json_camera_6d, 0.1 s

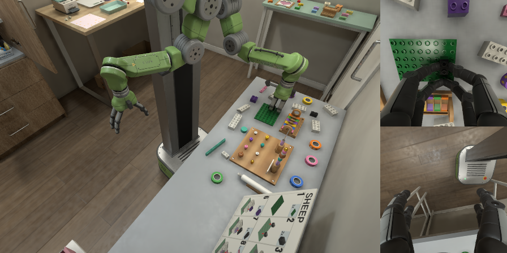R -258 -30 922, 0 65 76, 73 -52 44, 126, tips 18 -74 147, 18 74 147, -18 74 147, -18 -74 147. L 428 -91 1069, 0 64 77, 57 -63 53, 8, tips 19 13 146, 18 -12 146, -18 -4 145, -18 4 145. Base. Camera 786, 0 -65 -76
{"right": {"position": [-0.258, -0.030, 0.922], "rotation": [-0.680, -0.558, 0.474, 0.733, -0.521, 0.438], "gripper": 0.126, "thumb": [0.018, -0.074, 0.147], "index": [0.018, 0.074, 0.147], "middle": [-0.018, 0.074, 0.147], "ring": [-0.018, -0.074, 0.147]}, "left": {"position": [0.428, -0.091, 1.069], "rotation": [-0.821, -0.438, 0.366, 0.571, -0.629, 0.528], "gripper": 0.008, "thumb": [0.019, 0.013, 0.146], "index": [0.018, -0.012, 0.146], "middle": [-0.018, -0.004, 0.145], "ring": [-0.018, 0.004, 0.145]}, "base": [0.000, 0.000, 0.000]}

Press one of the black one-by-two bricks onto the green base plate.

{"right": {"position": [-0.258, -0.030, 0.923], "rotation": [-0.680, -0.559, 0.474, 0.733, -0.521, 0.438], "gripper": 0.126, "thumb": [0.018, -0.074, 0.147], "index": [0.018, 0.074, 0.147], "middle": [-0.018, 0.074, 0.147], "ring": [-0.018, -0.074, 0.147]}, "left": {"position": [0.427, -0.091, 1.070], "rotation": [-0.821, -0.437, 0.366, 0.570, -0.629, 0.529], "gripper": 0.000, "thumb": [0.018, -0.018, 0.127], "index": [0.018, 0.033, 0.114], "middle": [-0.018, 0.035, 0.113], "ring": [-0.018, -0.035, 0.113]}, "base": [0.000, 0.000, 0.000]}
